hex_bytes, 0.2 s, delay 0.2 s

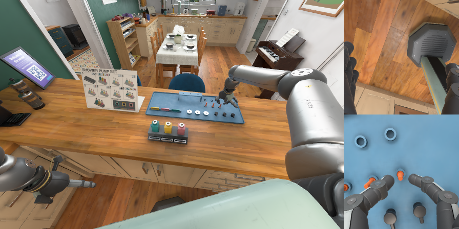R 380 593 649, 14 95 28, 96 -5 -28, 20, tips 0 -20 145, 23 102 129, 0 18 147, -23 101 131. L -405 550 82, 0 100 0, 98 0 22, 126, tips 0 76 145, 23 -74 147, 0 -74 147, -23 -74 147. Base. Camera 1589, 0 75 67, 100 0 0

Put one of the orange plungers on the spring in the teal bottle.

7EC804823800800800F918008288008008008008007D9801800800800800800800800800800000800800800800800800800800800800800800800800800
